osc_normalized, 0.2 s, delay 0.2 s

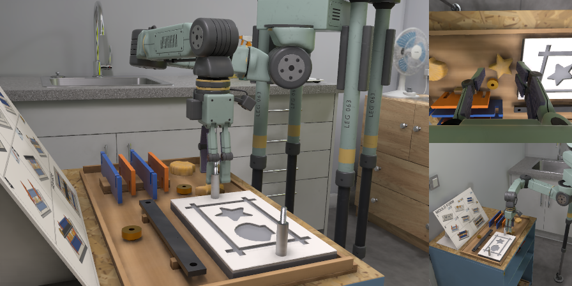R 640 52 858, 0 0 -100, 56 83 0, 61. Base. Camera 1311 523 1095, -80 -56 -22, -57 82 2

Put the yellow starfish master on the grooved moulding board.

[0.000, 0.001, -0.086, 0.000, 0.000, 0.000, -0.02, 0.000, 0.000, 0.000]
